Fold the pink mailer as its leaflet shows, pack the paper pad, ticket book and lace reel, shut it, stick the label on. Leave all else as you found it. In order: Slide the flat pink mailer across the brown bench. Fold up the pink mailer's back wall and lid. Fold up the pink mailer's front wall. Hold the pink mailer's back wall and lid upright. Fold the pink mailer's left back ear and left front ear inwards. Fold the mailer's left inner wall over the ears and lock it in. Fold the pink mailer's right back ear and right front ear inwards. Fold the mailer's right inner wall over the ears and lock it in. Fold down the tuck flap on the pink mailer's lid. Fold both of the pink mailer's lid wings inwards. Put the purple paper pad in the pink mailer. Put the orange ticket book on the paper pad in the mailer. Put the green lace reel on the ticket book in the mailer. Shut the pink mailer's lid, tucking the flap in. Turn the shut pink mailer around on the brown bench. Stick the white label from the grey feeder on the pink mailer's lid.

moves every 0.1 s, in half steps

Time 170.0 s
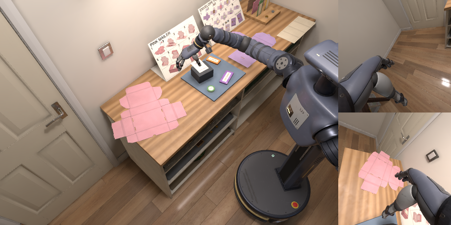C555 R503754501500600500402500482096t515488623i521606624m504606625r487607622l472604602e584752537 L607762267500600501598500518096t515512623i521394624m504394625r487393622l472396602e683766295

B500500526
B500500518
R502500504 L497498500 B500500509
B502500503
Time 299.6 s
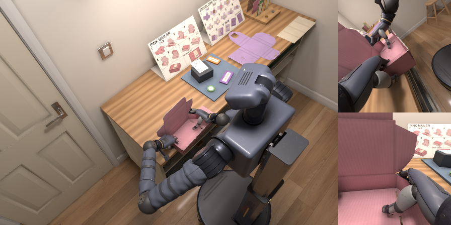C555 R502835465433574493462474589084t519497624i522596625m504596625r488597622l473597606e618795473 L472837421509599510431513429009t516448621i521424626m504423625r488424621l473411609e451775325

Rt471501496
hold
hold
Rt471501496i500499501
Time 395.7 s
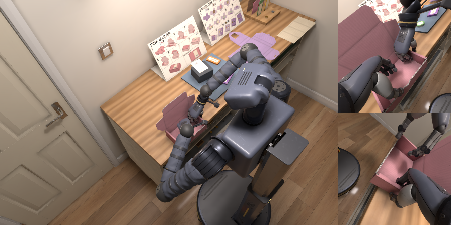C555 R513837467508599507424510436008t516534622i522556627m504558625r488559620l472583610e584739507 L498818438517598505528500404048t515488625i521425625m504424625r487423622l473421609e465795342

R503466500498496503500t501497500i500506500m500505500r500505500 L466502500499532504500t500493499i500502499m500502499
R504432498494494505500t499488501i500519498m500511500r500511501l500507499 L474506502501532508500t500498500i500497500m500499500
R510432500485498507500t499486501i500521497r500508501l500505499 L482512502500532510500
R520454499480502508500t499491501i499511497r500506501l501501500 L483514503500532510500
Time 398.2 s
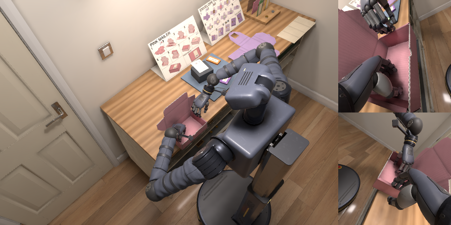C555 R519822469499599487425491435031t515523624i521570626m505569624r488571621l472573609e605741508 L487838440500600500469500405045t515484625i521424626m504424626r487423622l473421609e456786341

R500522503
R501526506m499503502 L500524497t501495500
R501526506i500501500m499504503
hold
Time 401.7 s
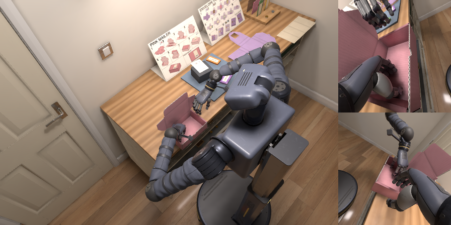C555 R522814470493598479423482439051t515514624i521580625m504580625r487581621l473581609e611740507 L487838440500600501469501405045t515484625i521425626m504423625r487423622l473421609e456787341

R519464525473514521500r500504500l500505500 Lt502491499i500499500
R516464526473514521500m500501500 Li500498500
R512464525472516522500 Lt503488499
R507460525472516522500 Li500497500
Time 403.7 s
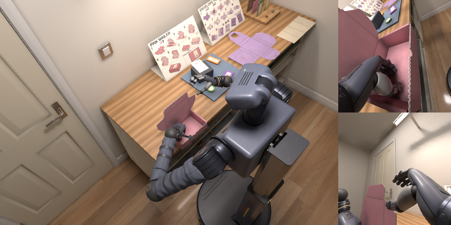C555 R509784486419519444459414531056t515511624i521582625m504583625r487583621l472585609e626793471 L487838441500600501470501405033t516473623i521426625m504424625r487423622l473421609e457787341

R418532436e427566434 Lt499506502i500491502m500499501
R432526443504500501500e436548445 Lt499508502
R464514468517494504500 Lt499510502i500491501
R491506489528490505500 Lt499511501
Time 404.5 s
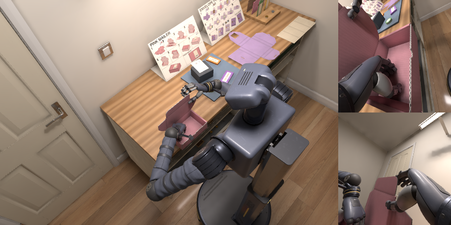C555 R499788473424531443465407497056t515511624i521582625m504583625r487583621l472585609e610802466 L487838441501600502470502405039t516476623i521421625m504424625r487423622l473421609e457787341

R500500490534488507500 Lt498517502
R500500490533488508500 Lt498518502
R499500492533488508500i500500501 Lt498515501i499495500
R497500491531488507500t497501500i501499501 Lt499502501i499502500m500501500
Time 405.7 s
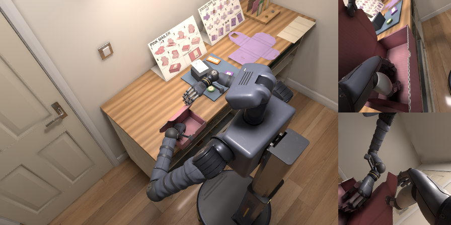C555 R500791468428558462481431431044t521522624i519583626m504579625r487583621l472585609e608794477 L487838442501600503470503405028t516468622i520423625m504427624r487423622l473421609e457787341

R494518488541496497500t494495500i502496500m500502500 Li501500501
R492518490534496497500t495494500i502498500 Lt499511503
R493514495519498497500 Lt500511502m500498500
Rt496495500i502499500m500501500 Lt500511502
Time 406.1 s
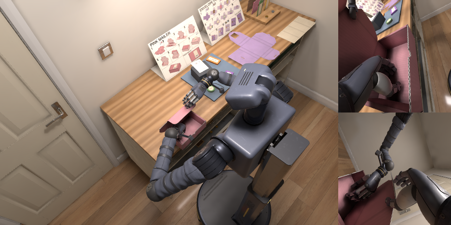C555 R500792466429565473481445419048t519518624i519582625m504581625r487583621l472585609e609792480 L487838441501600503470503405033t515471622i521422625m504425625r487423622l473421609e457787341

Rt496495500
Ri502499500 Lt500510502
R494510501504500498500t496495500m500501500 Li500499500
R493518500511502498500
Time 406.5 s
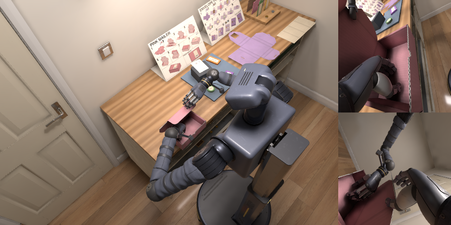C555 R500793466429565474481447418051t519517624i520583625m504582625r487583621l472585609e609791480 L487838441500600502470502405036t515474623i521422625m504424625r487423622l473421609e457787341

R494524498518502498500
R492528497520504499500e511494505
R492528497521506498500t497501500i501496500m500496500r500490500l500490500
R490526498521512495500
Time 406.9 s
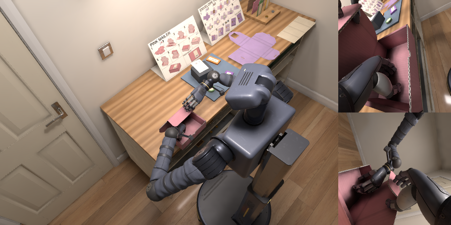C555 R499797465428568487477459411051t516516624i520583625m504581625r487577622l472579610e611790481 L487838441500600502470502405036t515474623i521421625m504424625r487423622l473421609e457787341

R490524498519518494500t498501500r500493500
R490526498517520493500t499496500i501500500m500501500r500505500l500505500
R488524499516520491500t500495500i500502500m500502500r500509500l501507500
R488520499510522492500l500507500
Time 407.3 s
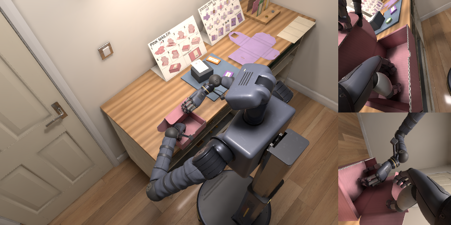C555 R498801465431572506464472411055t515513624i521582625m503583625r487581622l473582609e613790481 L487838441500600502470502405036t515474623i521421625m504424625r487423622l473421609e457787341

R489516502506524495500m501500501l500504500
R489516502505524493500
R489514502502524494500
R489512502502522494500
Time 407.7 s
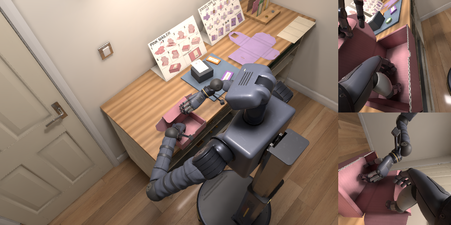C555 R497803466435573519448476418056t515512624i521582625m504584625r487582621l473585610e614791480 L487838441500600502470502405036t515474623i521421625m504424625r487423622l473421609e457787341

R491510503502518494500m501498500
hold
R499504504498498499500t500493500i500507500m500504500r500507500l501503500
R507498507489484505500t500492500i500508500m500507500r500508500l501505499
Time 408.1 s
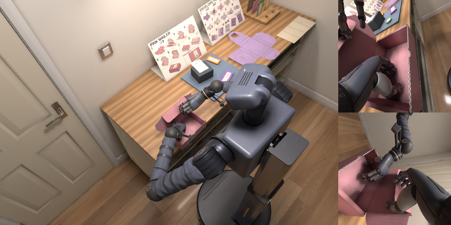C555 R497803466436574521446476419063t515508624i521586625m504586625r487586622l473587610e614792479 L487838441500600502470502405036t515474623i521421625m504424625r487423622l473421609e457787341

R512492511481474509500t500493500m500508500
R512488511479470510500m500506500l499504499
R510486510478470511500r500501500l499501500
R510486510478470511500l499501500
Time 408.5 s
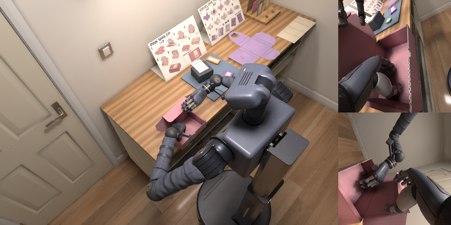C555 R500799466428569495467460415074t515503624i521590625m504594625r487590622l472591609e616789481 L487838441500600502470502405037t515475623i521422625m504424625r487423622l473421609e457787341

R512486511478470511500l500501500
R514486512478472511500m500498500
R514486515473478511500m500497500
R517484521467488509500m500497500
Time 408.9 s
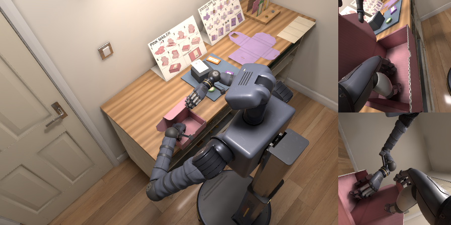C555 R503795468426559469487442420073t515503624i521590625m504592625r487591622l473591608e612791480 L487838441500600502470502405037t515475623i521422625m504424625r487423622l473421609e457787341

R518484527462494505500
R519486528462498503500
R519488528466500500500
R518490530471502492500
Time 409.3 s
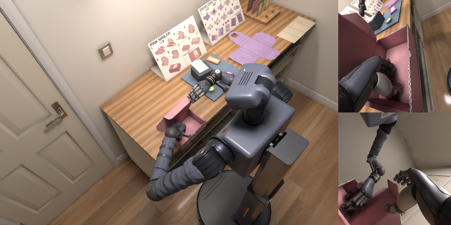C555 R508792473425548454489422438072t515503624i521590625m504591625r487591622l473591608e612793478 L487838441500600502470502405037t515475623i521422625m504424625r487423622l473421609e457787341

R515492530478504482500
R514494529489506470500
R511498530496506463500
R509498528497506462500
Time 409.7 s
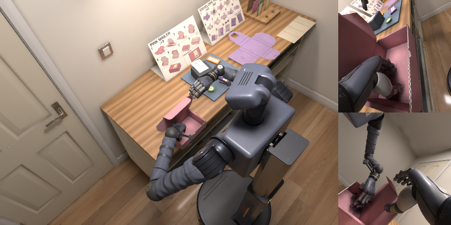C555 R512791479435560453469423445072t515503624i521590625m504591625r487591622l473591609e616789482 L487838441500600502470502405037t515475623i521422625m504424625r487423622l473421609e457787341

R508500530497508462500
R508500530499508463500
R500506532498512464500
R480516535496518468500
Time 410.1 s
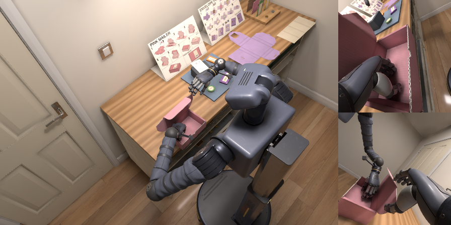C555 R513792486450575456445433450072t515503624i521590625m504591625r487591622l473591609e618781488 L487838441500600502470502405037t515475623i521422625m504424625r487423622l473421609e457787341

R462524537495524469500
R455528537495528472500e479486517
R447534519496526475500e476490513
R434546486498522479500
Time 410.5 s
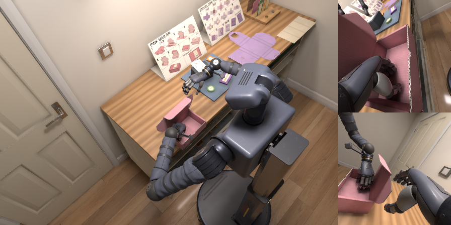C555 R504799491458582461424445464072t515503624i521590625m504591625r487591622l473591609e614778491 L487838441500600502470502405037t515475623i521422625m504424625r487423622l473421609e457787341

R435544464501516484500
R459526474
hold
Rt502505501
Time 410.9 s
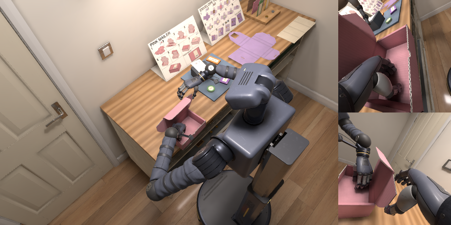C555 R498803487461585465420450468076t513499624i521590625m504591625r487591622l473591608e609780491 L487838441500600501470501405037t515476623i520422625m504424625r487423622l473421609e457787342

Rt503506501
R496504502499498502500t503507501
R496504519500488500500t503508501
R488504521499484502500t503508501
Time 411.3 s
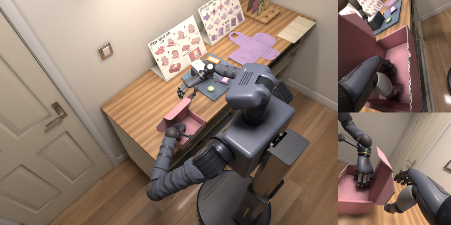C555 R497803490463585463421450464071t516505625i521590625m504591625r487591622l473591609e607780492 L487838441500600501470501405037t515475623i520422625m504424625r487423622l473421609e457787342

R472502498499490502500
R472502473500498503500t499499500
R499500470503508509500t499497499
R527500472504512515500
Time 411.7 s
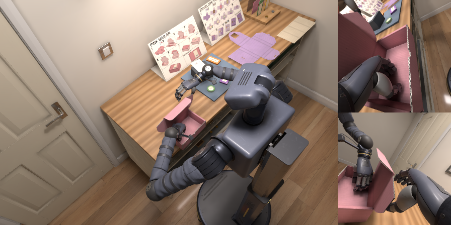C555 R495803485458584464424446464070t515505624i521590625m504591625r487591622l473591609e605781490 L487838441500600501470502405037t515475623i521422625m504424625r487423622l473421609e457787342

R539500476505514518500t499498500
R535500478502516518500t500498500e572510474
R525504481495516514500t501498500
R517508483489516509500
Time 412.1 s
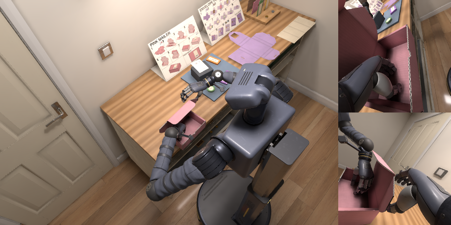C555 R501803480445578470427437473071t512504624i521590625m504591625r487591622l473591609e619784485 L487838441500600501470501405037t515475623i521422625m504424625r487423622l473421609e457787342

R516510484484516509500
R513510485481516506500t504497500
R508510486477514501500t505497500
R500508486474512499500
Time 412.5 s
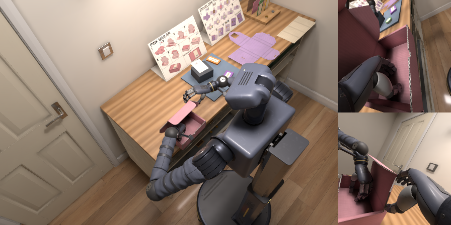C555 R504804477439571466427432490072t513504624i521590625m504591625r487591622l473591609e626787479 L487838441500600501470501405037t515475623i521422625m504424625r487423622l473421609e457787342

R496508485472512498500t505497500
R496510488477512498500t505498500
R497506493t505498501
Rt504499501
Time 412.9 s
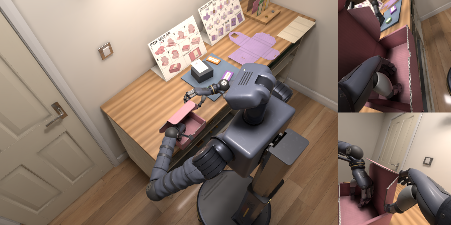C555 R504805475437567461426432503074t516501624i521590625m504591625r487591622l473591609e628789476 L487838441500600501470501405037t515475623i521422625m504424625r487423622l473421609e457787342

R496502499497500500500
Rt502498500i500499500r500499500
Rt500504500i500496500m500499500r500494500l500495501
Rt500510500i500493500m500497500l500495501
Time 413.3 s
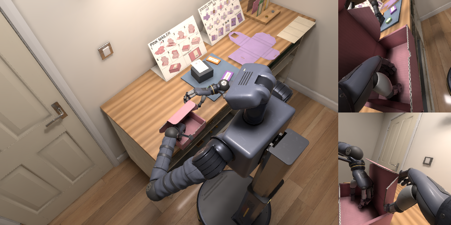C555 R504805475437566460427432504072t515502625i521588625m504590625r487587622l473587610e628789476 L487838441500600501470501405037t515475623i521422625m504424625r487423622l473421609e457787342

R494502498495502497500t500515500i500492500m500496500l500497500
R488502496483506493500t500509500i500495500m500498500l499502499
R479502495471508492500i501495500m500497500r500496500l499500498
R476502493467510492500t501505500r500495500l499499498
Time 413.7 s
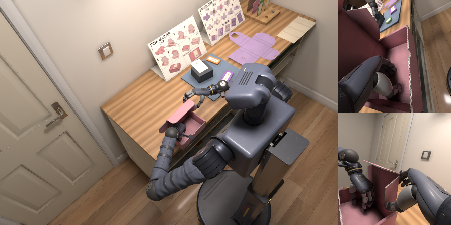C555 R502805474438563454424437517062t514508625i520584625m504586625r487583622l473583610e627789477 L487838441500600501470501405037t515476623i521422625m504424625r487423622l473421609e457787342

R476502493468512490500t501503500i501497501e489490516
R473502496469510488500i500498500m500498500r500497500l500498499
R473504501471510489500m500498500r500497500l500498500
R472504502471510489500
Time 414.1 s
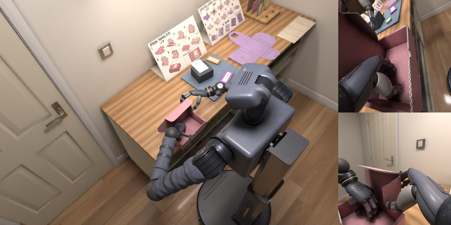C555 R497805473439557445421449535059t513509625i521581625m504584625r487578622l473580609e623787480 L487838441500600501470501405037t515476623i521422625m504424625r487423622l473421609e457787342

R472504502472510491500t502494500i500509500m500506500r500512500l500511500
R472504505475508490500t502493500l500510500
R481504503485506494500t502494500
R491504503495504497500t502497500l500503499
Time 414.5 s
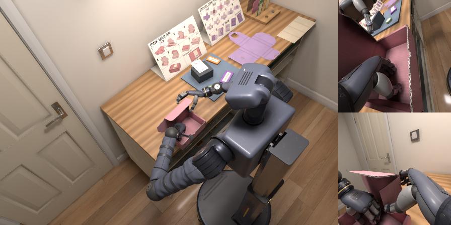C555 R493806473439552440421460546074t514501624i521590625m504590625r487590622l473590609e620785484 L487838441500600501470501405037t515475623i521422625m504424625r487423622l473421609e457787342

Rt502499500
R496502502500500500500
R496500502t501502500
hold
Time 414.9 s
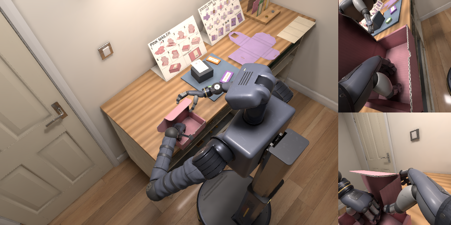C555 R493806473439552440421460546075t515500624i521590625m504590625r487591622l472593608e619785484 L487838441500600501470501405037t515475623i521422625m504424625r487423622l473421609e457787342

Rt501503500 L497502500500500500500
Rt501503500
R497502500t501503500
Rt501503500
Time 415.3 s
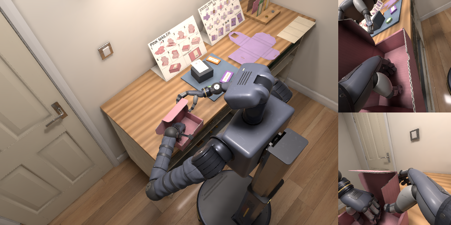C555 R492806473439552440421460546072t516503624i521590625m504590625r487591622l472593608e619785484 L486838442500600501470501405042t515480624i521421625m504424625r487423622l473421609e457787342

L501504498
L501506498t500503500i500503500
R496500502498500499500 L501518496498500499500
R493502503495502497500 L501530491t501503500
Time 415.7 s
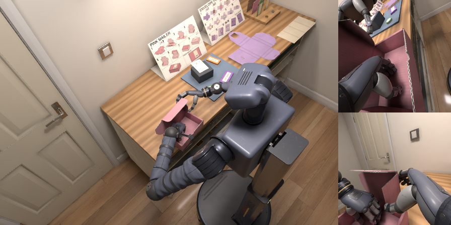C555 R492806473439552440421461546071t516504624i521590625m504590625r487591622l472593608e619785484 L487838442500600501470501405042t514481623i521423625m504424625r487423622l473421609e457787342

R487504505487506494500t500501501 L500532490t501503501
R479506510481508492500
R475508512478508490500 Lt502504502
R474510513478508487500
